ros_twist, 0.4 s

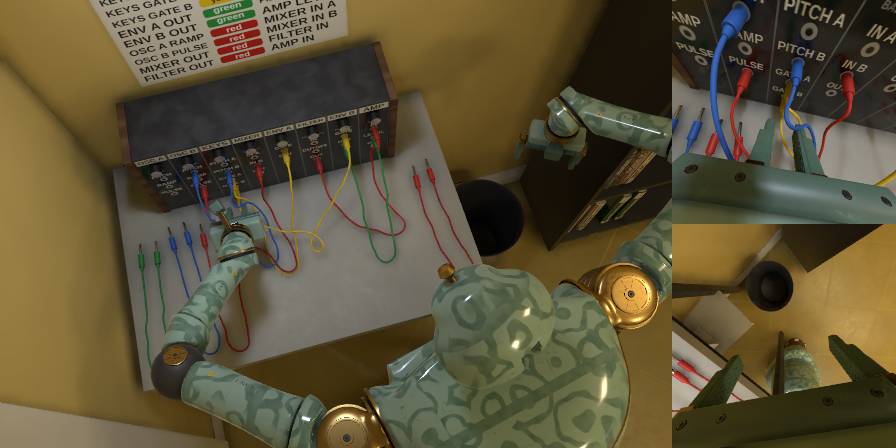R 414 -434 924, 0 -1 -100, -66 -75 1, 110. L 647 241 900, 74 -19 -64, -24 -97 1, 24. Base. Camera 20 225 2227, 34 -12 -93, -46 -89 -6

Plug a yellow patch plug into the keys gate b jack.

right_twist: {linear: {x: 0.000, y: 0.000, z: 0.000}, angular: {x: 0.00, y: 0.00, z: 0.00}}
right_gripper: {position: 0.110}
left_twist: {linear: {x: -0.089, y: 0.104, z: 0.111}, angular: {x: -0.01, y: 0.01, z: 0.06}}
left_gripper: {position: 0.028}
cmd_vel: {linear: {x: 0.000, y: 0.000}, angular: {z: 0.000}}
